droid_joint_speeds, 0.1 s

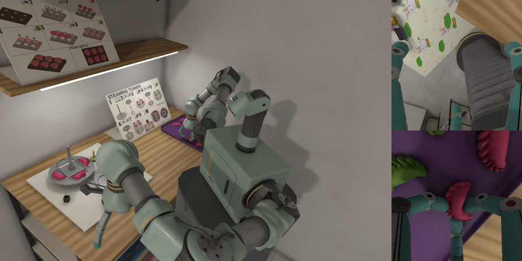R joints 59 141 -119 111 -89 43 99, -89 -606 830, 0 0 -100, 90 44 0, 20, tips 0 -20 132, 15 8 131, -14 8 131. L joints 113 20 -88 97 -108 120 -53, 449 49 1105, 0 0 -100, 0 -100 0, 142, tips 0 82 147, 71 -41 147, -71 -41 147. Torso joints 334. Base. Camera 522 495 1721, -43 -72 -55, -89 43 13

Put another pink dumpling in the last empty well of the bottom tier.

[-0.49, -0.15, 0.48, 0.34, 0.04, -0.15, 0.37, 0.89, 0.000, 0.000, 0.000, 0.000, 0.000, 0.000, 0.000, 0.000, 0.000, 0.01, -0.01, 0.00, -0.02, 0.01, 0.01, -0.02, 0.00, 0.000, 0.000, 0.000, 0.000, 0.000, 0.000, 0.000, 0.000, 0.000, -0.006, 0.000, 0.000, 0.00]
